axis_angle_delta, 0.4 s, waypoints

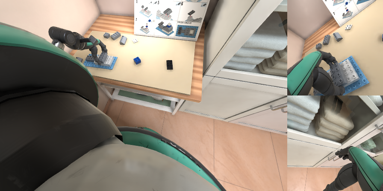R 527 -359 115, -1 0 -100, 99 -17 -1, 96, tips 15 -12 123, 21 106 124, 4 106 125, -13 107 122, -28 104 102. L 338 518 53, 2 -2 -100, -92 -38 -1, 63, tips 14 -5 124, 24 -83 125, 6 -83 125, -10 -42 56, -22 -42 51. Base. Camera 112 39 465, 32 30 -90, 56 -82 -8

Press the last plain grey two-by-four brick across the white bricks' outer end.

right position: 0.1 0.1 -0.1; thumb: 0.0 0.0 0.0
left position: 3.0 0.9 4.0; rotation: -0.75 0.22 -0.62 0.9; gripper: 8.8; thumb: 0.1 1.0 0.0; index: 0.0 -1.4 0.0; middle: 0.0 -1.4 0.0; ring: 0.0 0.1 0.6; little: 0.1 0.2 0.4
base: 0.0 0.1 0.0
